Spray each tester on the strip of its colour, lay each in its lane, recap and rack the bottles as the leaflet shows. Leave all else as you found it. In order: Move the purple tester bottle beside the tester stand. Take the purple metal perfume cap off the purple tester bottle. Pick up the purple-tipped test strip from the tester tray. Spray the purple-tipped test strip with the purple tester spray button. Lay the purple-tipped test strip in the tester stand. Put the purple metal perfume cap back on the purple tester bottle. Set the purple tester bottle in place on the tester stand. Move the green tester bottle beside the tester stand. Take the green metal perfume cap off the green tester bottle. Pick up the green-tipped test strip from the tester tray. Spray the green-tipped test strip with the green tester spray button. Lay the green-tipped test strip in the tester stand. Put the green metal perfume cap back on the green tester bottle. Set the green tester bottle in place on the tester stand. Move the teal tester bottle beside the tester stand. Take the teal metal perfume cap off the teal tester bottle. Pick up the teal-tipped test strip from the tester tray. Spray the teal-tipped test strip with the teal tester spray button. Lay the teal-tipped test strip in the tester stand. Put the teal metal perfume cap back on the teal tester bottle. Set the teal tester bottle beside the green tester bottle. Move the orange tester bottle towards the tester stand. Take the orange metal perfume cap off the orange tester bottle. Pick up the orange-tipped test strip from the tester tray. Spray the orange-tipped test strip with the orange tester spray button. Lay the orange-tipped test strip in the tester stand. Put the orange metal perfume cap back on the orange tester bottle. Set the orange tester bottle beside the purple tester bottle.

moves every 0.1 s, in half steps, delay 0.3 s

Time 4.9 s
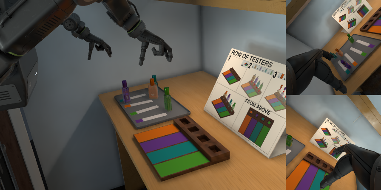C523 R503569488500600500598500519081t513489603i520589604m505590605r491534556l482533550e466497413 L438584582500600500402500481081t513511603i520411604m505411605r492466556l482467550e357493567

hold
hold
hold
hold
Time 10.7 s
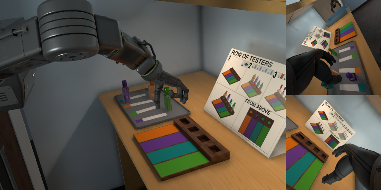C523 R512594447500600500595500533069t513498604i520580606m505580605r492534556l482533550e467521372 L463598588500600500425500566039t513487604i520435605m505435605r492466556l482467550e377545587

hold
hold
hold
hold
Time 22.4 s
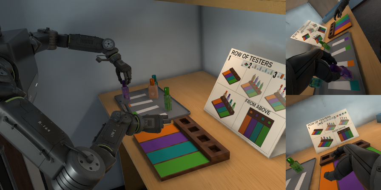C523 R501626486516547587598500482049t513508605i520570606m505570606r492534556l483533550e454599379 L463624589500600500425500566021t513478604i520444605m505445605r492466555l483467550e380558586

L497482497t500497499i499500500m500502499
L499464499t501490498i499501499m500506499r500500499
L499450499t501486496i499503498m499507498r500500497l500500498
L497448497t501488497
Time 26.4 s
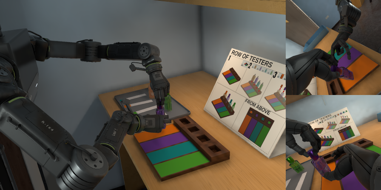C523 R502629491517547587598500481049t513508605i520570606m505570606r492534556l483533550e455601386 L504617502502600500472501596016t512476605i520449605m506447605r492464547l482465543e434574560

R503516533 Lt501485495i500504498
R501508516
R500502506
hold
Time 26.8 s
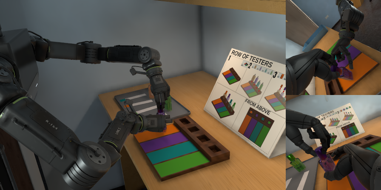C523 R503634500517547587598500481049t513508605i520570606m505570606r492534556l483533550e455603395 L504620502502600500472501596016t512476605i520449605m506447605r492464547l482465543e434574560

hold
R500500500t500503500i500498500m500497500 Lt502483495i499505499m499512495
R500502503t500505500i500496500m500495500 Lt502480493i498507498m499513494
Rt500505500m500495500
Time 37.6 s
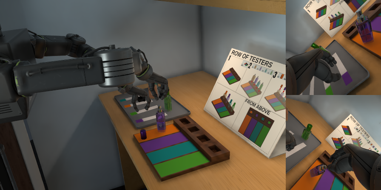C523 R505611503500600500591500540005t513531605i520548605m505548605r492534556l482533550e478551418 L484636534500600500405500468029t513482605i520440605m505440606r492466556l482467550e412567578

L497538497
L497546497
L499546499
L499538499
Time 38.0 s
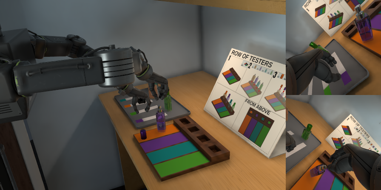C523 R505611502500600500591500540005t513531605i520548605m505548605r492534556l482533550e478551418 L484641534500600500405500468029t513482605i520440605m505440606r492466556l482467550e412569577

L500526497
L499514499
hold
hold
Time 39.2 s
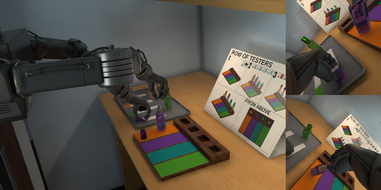C523 R504611502500600500591500540005t513531605i520548605m505548605r492534556l482533550e478551418 L484648534499600500405499468020t512479605i520447605m505447605r492466556l482467550e413573576

Lt501490499i500505500m500505500
Lt501490499i500506500m500506500
Lt501490499i500506500m500506500
Lt501490499i500506499m500506500
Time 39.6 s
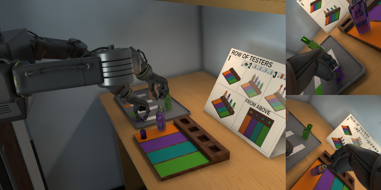C523 R505611502500600500591500540005t513531605i520548605m505548605r492534556l482533550e478551418 L484648534499600500405499468010t512476606i520453606m505453606r492466556l482467550e413573576

Lt501490499i500506498m500506499
Lt501489498
Lt501487498
L500504500t501488497i499500500
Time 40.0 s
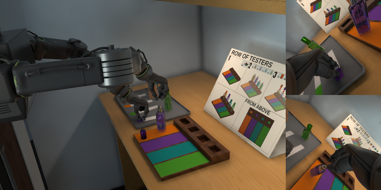C523 R505611502500600500591500540005t513531605i520548605m505548605r492534556l482533550e478551418 L484648534499600500405499468001t512473606i520459605m505460606r492466556l482467550e413573576

L500496500t502482495i498503499m499505497r500500498l500500498
L500480500t502477492i497506498m499508495
L500458500t502477491i497507497m499509495r500500497l501500498
L497436500l501500498e497468511
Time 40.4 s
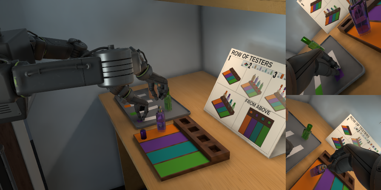C523 R505611502500600500591500540005t513531605i520548605m505548605r492534556l482533550e478551418 L484648534499600500405499468000t512470606i520460605m505460606r492466555l482467550e413573576

L496428498r500500498
L497438497r500500498l500500498
L499456499r500500498l500500498
L500476497r500500498
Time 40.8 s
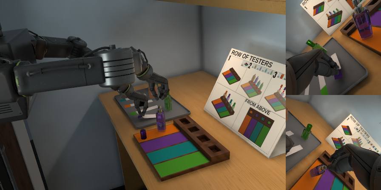C523 R505611503500600500591500540005t513531605i520548605m505548605r492534556l482533550e478551418 L484639534500600500405500468000t512469606i519460605m505461605r492466553l483467547e412569578

Lr500500498l500500498
Lr500500498
Lr500499498l500499498
hold
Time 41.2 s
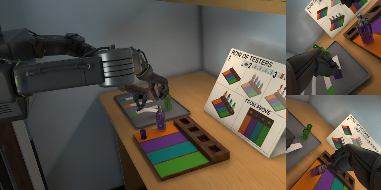C523 R505611503500600500591500540005t513531605i520548605m505548605r492534556l482533550e478551418 L484634534500600500405500468000t512469606i519460605m505461605r492467550l482467545e412566578

hold
L500496497496500501500r499499499l500499499
L504492496488502505500
L512482495478504512500
L519476494470506514500r500499499
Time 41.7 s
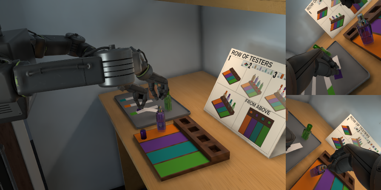C523 R505611503500600500591500540005t513531605i520548605m505548605r492534556l482533550e478551418 L484634534500600499405499468000t512469606i519460605m505461605r492466548l482466543e412566578

L526468490464506517500
L530462486460506518500
L535458484458508520500r500499500
L533458483458508520500
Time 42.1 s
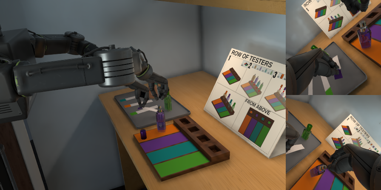C523 R505611503500600500591500540005t513531605i520548605m505548605r492534556l482533550e478551418 L487631532492598484405487472000t512469606i519460605m505461605r491464547l482465543e412564579

L535456484460508518500
L533458483460508518500t503479492
L535458482458508520500
R497500497 L533460480458508520500e541506476
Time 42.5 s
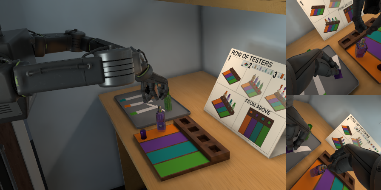C523 R505611503500600500591500540005t513531605i520548605m505548605r492534556l482533550e478551418 L493624529479590462406471481000t512469606i519460605m505461605r492464547l482465543e415562578

R497506497 L529464479458506520500e539508475
R497512497 L525468477461506517500
R497516497 L513476467467504514500
R496516498 L505484458476504509500
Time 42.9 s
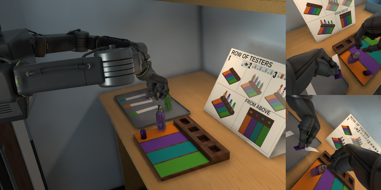C523 R505611502500600500591500540005t513531605i520548605m505548605r492534556l482533550e478551418 L498617526467575443410457494000t512469606i519460605m505461606r492464547l482465543e421562575

R497512497 L495492456486502505500
L493496463
R497502497
L496498487
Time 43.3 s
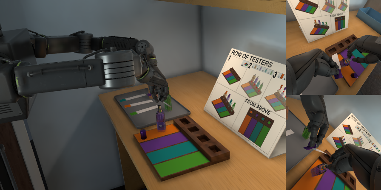C523 R505614503500600500591500541005t513531605i520548605m505548605r492534556l482533550e478553418 L500613520461563432413451504000t512469606i519460605m505461606r492464547l482465543e425564572

L497498494
hold
hold
hold
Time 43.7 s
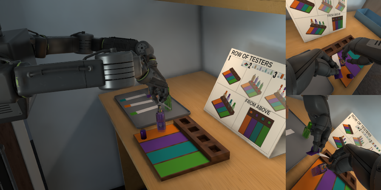C523 R504614503500600500591500540005t513531605i520548605m505548605r492534556l482533550e478553418 L499613517461562432413451505000t512469606i519460605m505461606r492464547l482465543e425565571

hold
R497504497t500506500i500496500m500496500 L497500503t503475490i497509496m499510494
R497510497 L498502507500502500500t504473489i497510496
R496518498i500495500m500495500 Lm499511493
R496522498t500504499i500499500m500499500 Li500511495
R497524497t501510496i499495498m500496498r500500498l501500499 L499500499
R497522497t502518492i498492496m499493496l501500498
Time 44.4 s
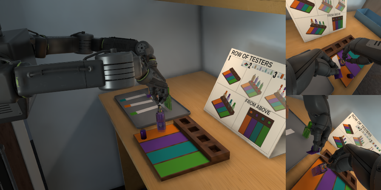C523 R504616502500600500591500540000t513535605i520545605m505545605r492534556l482533550e478554418 L499613518461562432413451505000t512469606i516459605m506461606r492464547l482465543e425565571

Rt502522490i497490496m499491496r500500497
Rl501500498
R501510499r500500498l500500498
R503504497t503519491r500500498
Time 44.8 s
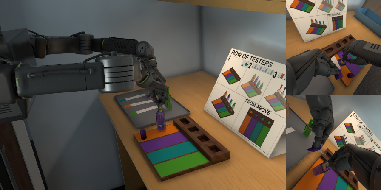C523 R504618502501600500591499540000t512537604i520543605m505542603r492534554l482533548e477556419 L499613518461562432413451505000t511469606i515459605m505461606r492464547l482465543e425565571

R500484497t503512494i499494497m500498498r500500499
R499464496t502499499i501503500m501505501r500500502l500500501
R499454499t501490501i501510501m501510502r500500502e502470496 L499498499
R499452499t500489501i501508500m501509502
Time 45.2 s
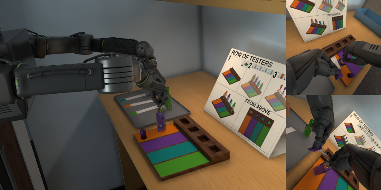C523 R504618503501600500591499541000t512538604i519543605m504540603r492533552l482533546e477555419 L499613518460562432413451505000t511469606i515459605m505461606r492464547l482465543e425565571

R497466497i500505500r500500502l500500501
R496482496l500500501
Rl500500501
Rl500500501
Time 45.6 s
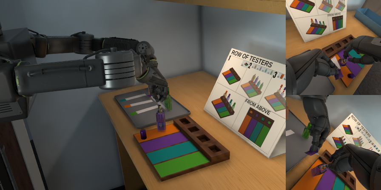C523 R504611503500600500591500540009t513530604i520551606m506550605r492533553l482533547e478551418 L500613518460562432413451506000t511469606i515459605m505461606r492464547l482465543e425564571

Rl500500502
hold
hold
hold
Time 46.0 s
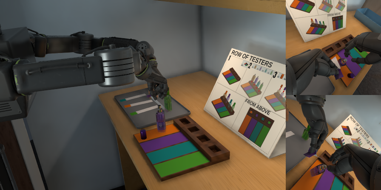C523 R504610502500600500591500540012t513527604i520552605m506551606r492533555l482533549e478551418 L500614518460562432413451505000t511469606i515459605m505461606r492464547l482465543e425564571

hold
hold
hold
hold
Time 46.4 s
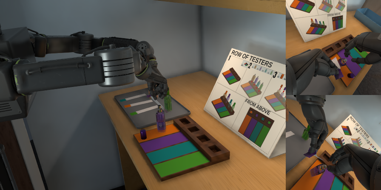C523 R504610502500600500591500540012t513527604i520552605m506551606r492533555l482533550e478550418 L499613518460562432413451505000t511469606i515459605m505461606r492464547l482465543e425564571

hold
hold
hold
hold
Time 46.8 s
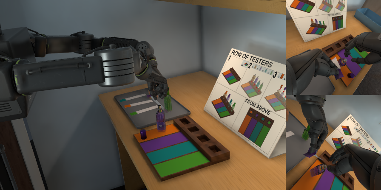C523 R504610502500600500591500540012t513527604i520552605m506551606r492533555l482533550e478550418 L499613518460562432413451505000t511469606i515459605m505461606r492464547l482465543e425564571

hold
hold
hold
hold
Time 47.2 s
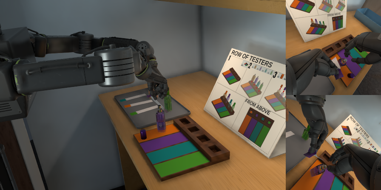C523 R504610502500600500591500540012t513527604i520552605m506551606r492533555l482533550e478550418 L499613518460562432413451505000t511469606i515459605m505461606r492464547l482465543e425564571

hold
hold
hold
hold
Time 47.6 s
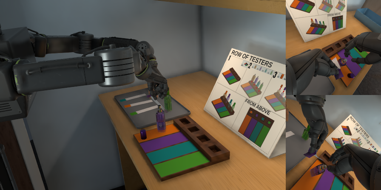C523 R504610502500600500591500540012t513527604i520552605m506551606r492533555l482533550e478550418 L499613518460562432413451505000t511469606i515459605m505461606r492464547l482465543e425564571

hold
hold
hold
hold
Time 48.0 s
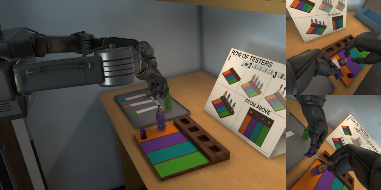C523 R504610502500600500591500540012t513527604i520552605m506551606r492533555l482533550e478550418 L499613518460562432413451505000t511469606i515459605m505461606r492464547l482465543e425564571

hold
hold
hold
hold
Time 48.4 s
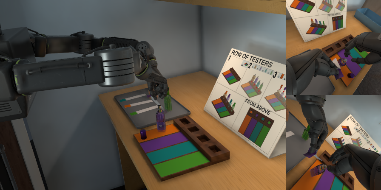C523 R504610502500600500591500540012t513527604i520552605m506551606r492533555l482533550e478550418 L499613518460562432413451505000t511469606i515459605m505461606r492464547l482465543e425564571

hold
hold
hold
hold
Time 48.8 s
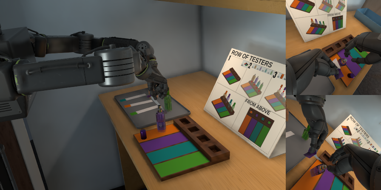C523 R504610502500600500591500540012t513527604i520552605m506551606r492533555l482533550e478550418 L499613518460562432413451505000t511469606i515459605m505461606r492464547l482465543e425564571

hold
hold
hold
hold
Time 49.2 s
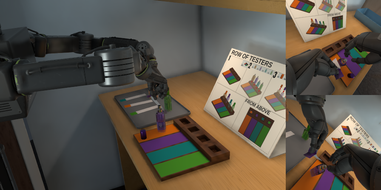C523 R504610502500600500591500540012t513527604i520552605m506551606r492533555l482533550e478550418 L499613518460562432413451505000t511469606i515459605m505461606r492464547l482465543e425564571

hold
hold
hold
hold
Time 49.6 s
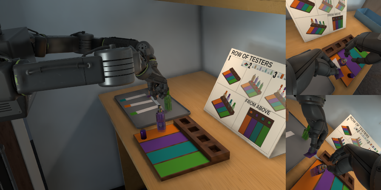C523 R504610502500600500591500540012t513527604i520552605m506551606r492533555l482533550e478550418 L499613518460562432413451505000t511469606i515459605m505461606r492464547l482465543e425564571

hold
hold
hold
hold
